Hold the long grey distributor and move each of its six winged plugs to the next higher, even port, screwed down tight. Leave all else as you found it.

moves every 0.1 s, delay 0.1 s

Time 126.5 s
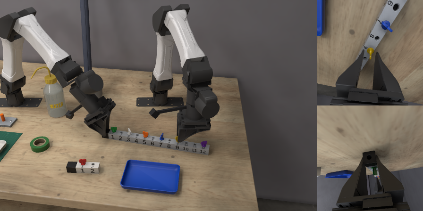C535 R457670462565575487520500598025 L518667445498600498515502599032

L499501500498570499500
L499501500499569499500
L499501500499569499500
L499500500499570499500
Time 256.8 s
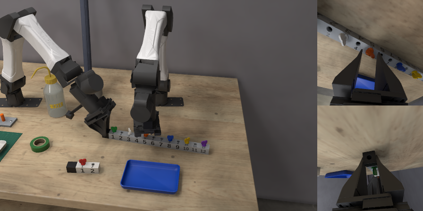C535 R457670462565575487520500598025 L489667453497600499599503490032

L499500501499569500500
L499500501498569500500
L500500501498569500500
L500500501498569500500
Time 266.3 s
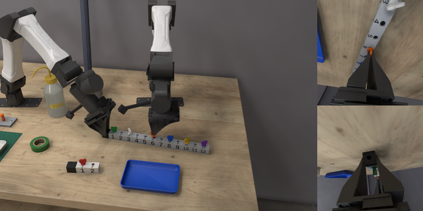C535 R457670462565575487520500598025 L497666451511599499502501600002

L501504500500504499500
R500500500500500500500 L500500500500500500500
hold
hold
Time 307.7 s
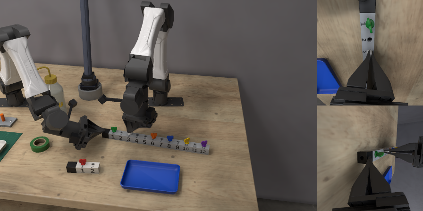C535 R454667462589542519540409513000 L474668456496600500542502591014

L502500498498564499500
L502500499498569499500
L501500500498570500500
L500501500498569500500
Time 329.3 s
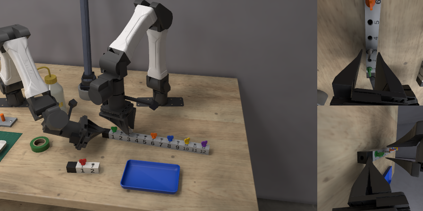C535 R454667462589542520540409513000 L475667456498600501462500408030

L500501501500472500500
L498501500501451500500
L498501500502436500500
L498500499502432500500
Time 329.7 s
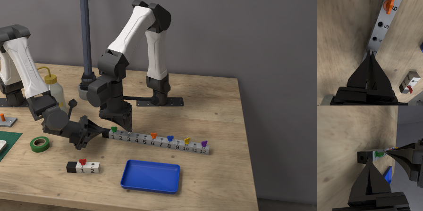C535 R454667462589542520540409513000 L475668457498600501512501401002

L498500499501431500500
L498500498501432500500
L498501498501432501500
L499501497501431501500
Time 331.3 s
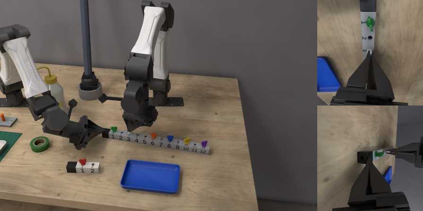C535 R454667462589541520540409513000 L475667456497600500547502588007

L501500499498565500500
L501500499498568500500
L500500500498569500500
L500501500498569499500
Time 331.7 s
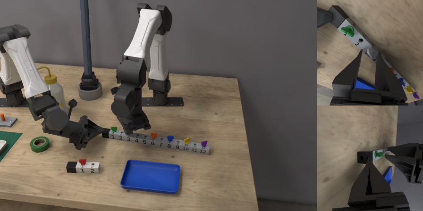C535 R454667462589541520540409513000 L475667456497600500598503522032

L500501501498569499500
L500501501499569500500
L499501501499570500500
L499501501498570500500
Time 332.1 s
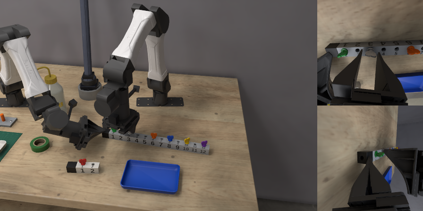C535 R454667462589541520540409513000 L475667456497600500578502437032

L499500501498570500500
L500500501498570500500
L501500500498570500500
L501500500498565500500
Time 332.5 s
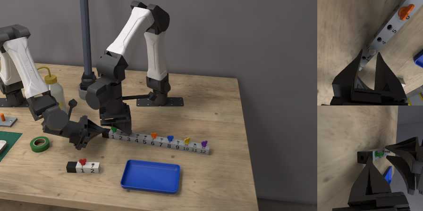C535 R454667462589541520540409513000 L475667457497600500499500400032

L501500500499544500500
L500500500500521500500
L500500500
hold
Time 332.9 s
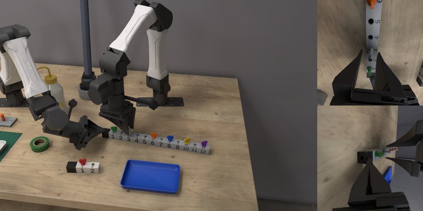C535 R454667462589541520540409513000 L475667457497600501461500408032

L501500500500500500468
hold
hold
hold
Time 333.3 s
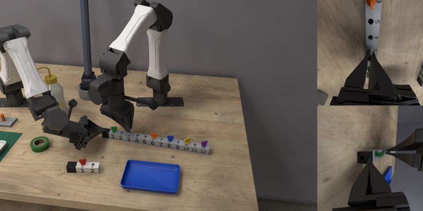C535 R454667462589541520540409513000 L475668457497600501461500408003

L500500501500496500500
L499500500500475500500
L498500500501452500500
L498500499502436500500
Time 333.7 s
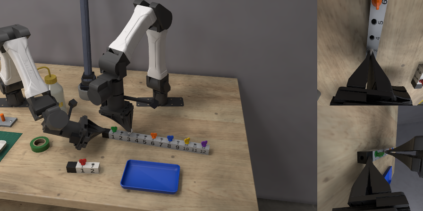C535 R454667462589541520540409513000 L475668457497600500479500402002

L498500498502432500500
L499500498502430500500
L499500498501430500500
L499500497501430500500
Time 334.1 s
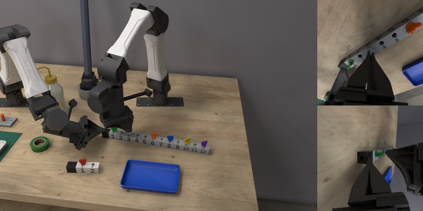C535 R454667462589541520540409513000 L475667456498600501570502429002

L500500497501431500500
L501500497501431500500
L501500497501430500500
L501500498501431500500
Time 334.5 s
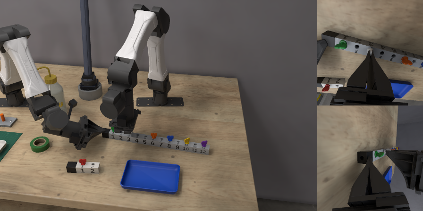C535 R454667462589541520540409513000 L475667456497600501599503510002

L501500498501430500500
L501500498501430500500
L500501499501434499500
L500501499501456499500
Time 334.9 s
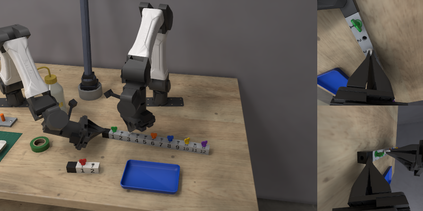C535 R454667462589541520540409513000 L475667456497600500563502578002

hold
hold
L500501499499499500500
hold
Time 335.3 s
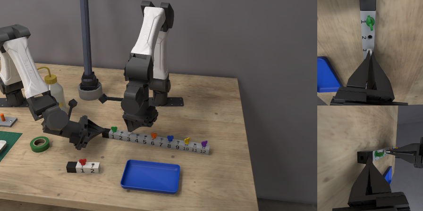C535 R454667462589541520540409513000 L475667456497600500540501592002

hold
L500499499
L500496499
L501494498
L504493498
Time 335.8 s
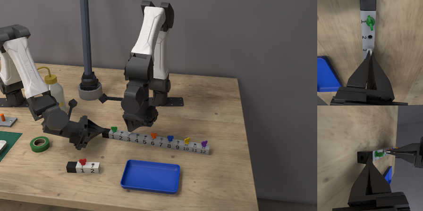C535 R454667462589541520540409513000 L475666456497600500539501592002

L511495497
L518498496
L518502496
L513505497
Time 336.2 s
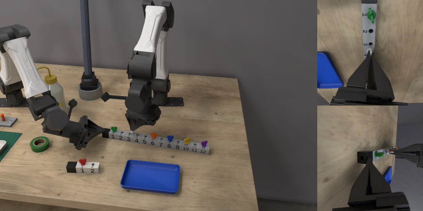C535 R454667462589541520540409513000 L479665455497600499539502592002

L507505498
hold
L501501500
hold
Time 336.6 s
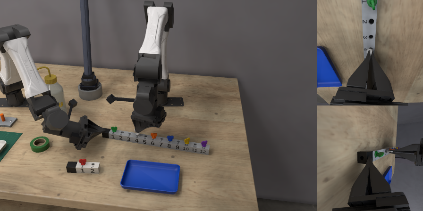C535 R454667462589541520540409513000 L482666454497600500539502592002

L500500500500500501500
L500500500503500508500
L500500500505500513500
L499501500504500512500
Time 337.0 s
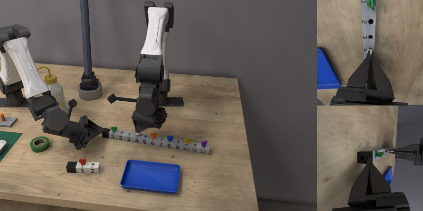C535 R454667462589541520540409513000 L482666454489599503539502592002

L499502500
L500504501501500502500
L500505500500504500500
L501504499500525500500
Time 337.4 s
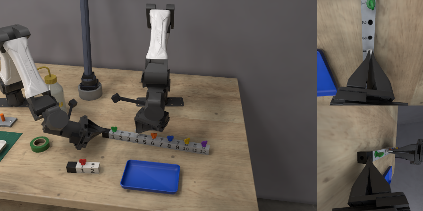C535 R454667462589541520540409513000 L482667454484599505540502592002

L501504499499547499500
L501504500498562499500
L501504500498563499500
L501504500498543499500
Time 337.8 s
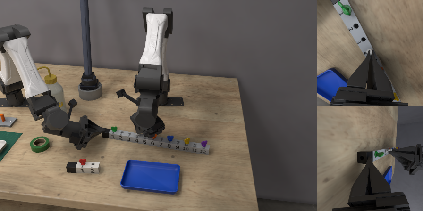C535 R454667463589541520540409513000 L482667455490599513588503547002

L501503499499521499500
hold
hold
L500500500500500500500
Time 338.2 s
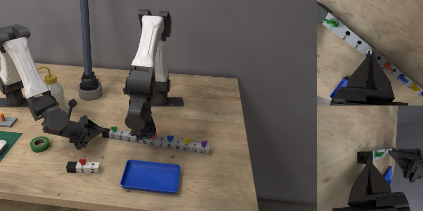C535 R454667463589541520539409513000 L482667455492599514595503530002

hold
hold
hold
L500501500500500500530
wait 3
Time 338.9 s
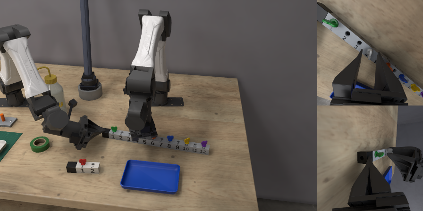C535 R454667463589541520540409513000 L482667455492599514595503531032

L500500500499500499500
L500501499493501497500
L500501498486501495500
L500501498486501496500
hold
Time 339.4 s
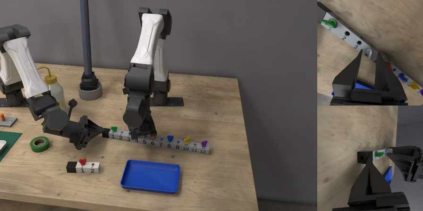C535 R454667463589541520540409513000 L482667455496600503596503529032

hold
hold
L500500499500501500468
L500500499499507500500
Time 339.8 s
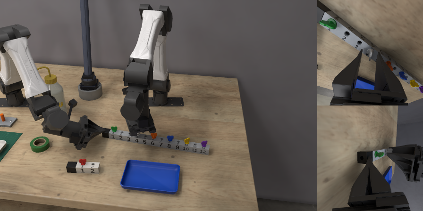C535 R454667463589541520540409513000 L482667454497600500596503528032

L501500498499528499500
L501501498498550499500
L500501499498563499500
L500501500498568500500
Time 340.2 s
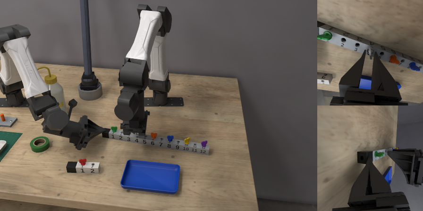C535 R454667463589541520540409513000 L482668454497600499597503477003

L499501501499570499500
L499501501499570499500
L500501501498569500500
L500501501498569500500
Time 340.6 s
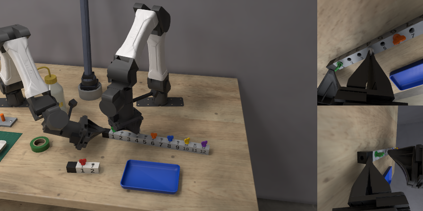C535 R454667463589541520540409513000 L481668455497600500542502409002

L501501500498568500500
L502501500498565499500
L502501499498545499500
hold
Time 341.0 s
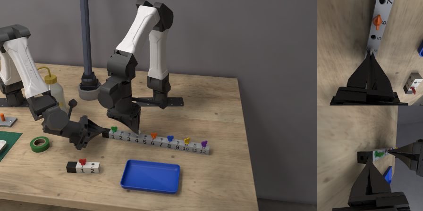C535 R454667463589541520540409513000 L482668455497600501465500406002

hold
hold
L501500498500476499530
L500500498501451499500
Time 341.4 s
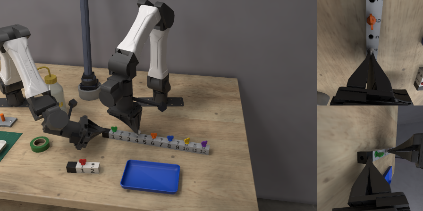C535 R454667463589541520540409513000 L482668455497600501469500405009

L500500498501435499500
L500499497501432499500
L501499498501430500500
L501500498501430500500
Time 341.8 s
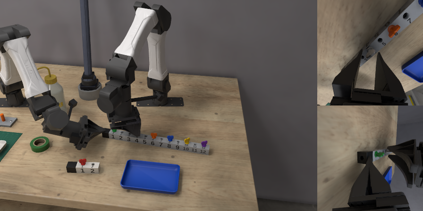C535 R454667463589541520540409513000 L482668454497600500552502415032

L501500498502431500500
L501499498502431500500
L501499498502431500500
L501499499502431500500
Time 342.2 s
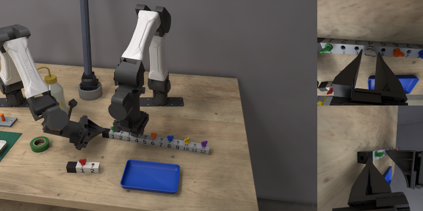C535 R454667463589541520540409513000 L482668454497600499599503488032

L502499500502431500500
L502498500502431500500
L500498500502431501500
L499499500502434501500
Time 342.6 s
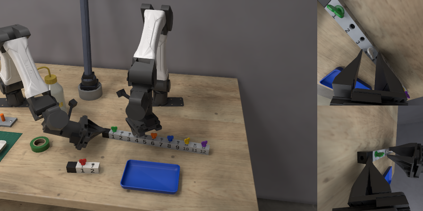C535 R454667463589541520540409513000 L482667454497600499572503569032

L500500501501455500500
L500500501500478500500
L500500500500494500500
hold
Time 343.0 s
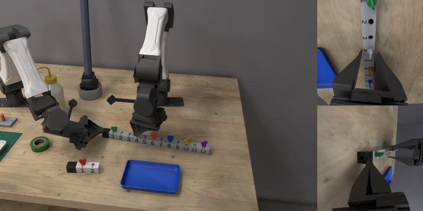C535 R454667463589541520540409513000 L482667454497600499539502592032

hold
L500500500500502500468
L500500500500508500500
L501501500499528500500
L501501499498549500500
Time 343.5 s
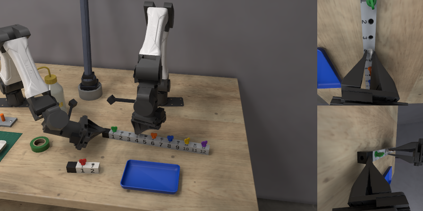C535 R454667463589541520540409513000 L482667454497600500545502589003

L501501499498564499500
L500502499498568499500
L500502499498569499500
L500501499498568499500
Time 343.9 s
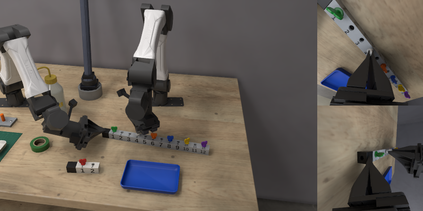C535 R454667463589541520540409513000 L482667454497600500595503530002

L499502499498569500500
L499502499498569500500
L499502499498568500500
L499502500498568500500
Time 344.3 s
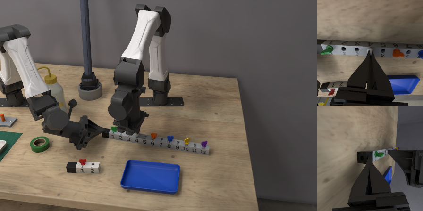C535 R454667463589541520540409513000 L482668454497600500583503445002

L499502500498568500500
L500502500497569500500
L500501500498569500500
L501501500498564500500
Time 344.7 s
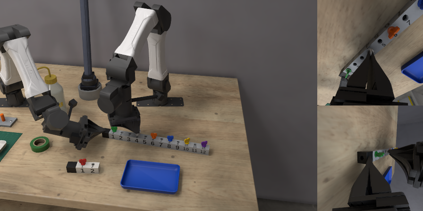C535 R454667463589541520540409513000 L482668455497600500521501402002

L501501500499543500500
L500501499499521500500
hold
L501501499
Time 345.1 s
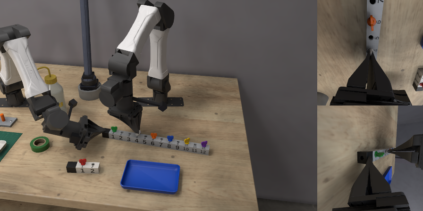C535 R454667463589541520540409513000 L482668455497600501462499408002

L501501499500497500530
L500501499500476500500
L499500499501452500500
L498499498501436500500
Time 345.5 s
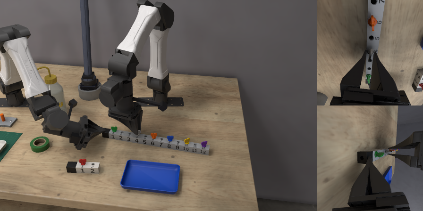C535 R454667463589541520540409513000 L482668455497600501479500402032

L499499498501432500500
L500499499502431500500
L500499499502431500500
L500499498502431500500
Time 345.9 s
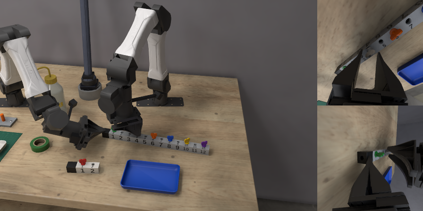C535 R454667463589541520540409513000 L482668454497600500561502421032

L501499499502431500500
L501499499502431500500
L501500499502431500500
L502500500502430500500
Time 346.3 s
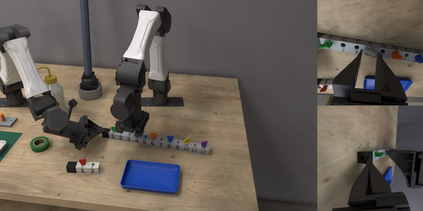C535 R454667463589541520540409513000 L482667454497600499600503498032

L502499501502430500500
L501499501502431501500
L499499500501435501500
L499500500501456500500
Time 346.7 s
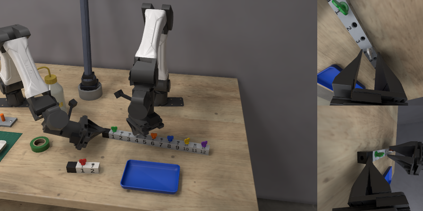C535 R454667463589541520540409513000 L482667454497600499571502570032

hold
hold
L500500500500499500500
hold
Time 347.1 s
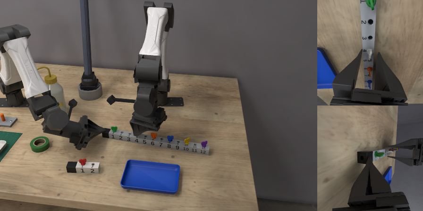C535 R454667463589541520540409513000 L482667454497600499539502592032

L501500500500500500468
L501500500500502500500
L500500500499508500500
L500501499499528500500
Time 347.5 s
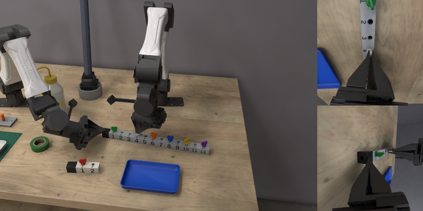C535 R454667463589541520540409513000 L482667454497600499542502591002

L501501499498549499500
L501501499498564499500
L501501499498568499500
L500502498498569499500
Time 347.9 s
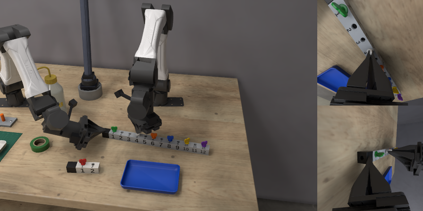C535 R454667463589541520540409513000 L482667454497600500592503540002

L500502498498568499500
L500502498498568500500
L499502498497569500500
L499502499497569500500
